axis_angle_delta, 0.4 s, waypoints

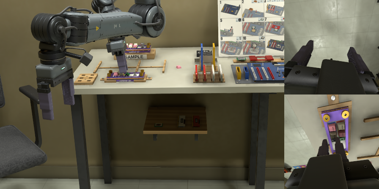R 293 -60 53, -13 -4 -99, 28 -96 0, 21. L 166 627 169, 0 0 -100, 0 -100 0, 94. Base. Camera -470 1595 616, 36 -87 -35, -93 -37 -5

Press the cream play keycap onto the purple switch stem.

right position: -0.2 0.8 -0.8; rotation: 0.00 0.00 -1.00 0.5
left position: 0.0 0.0 0.0
base: 0.0 0.0 0.0
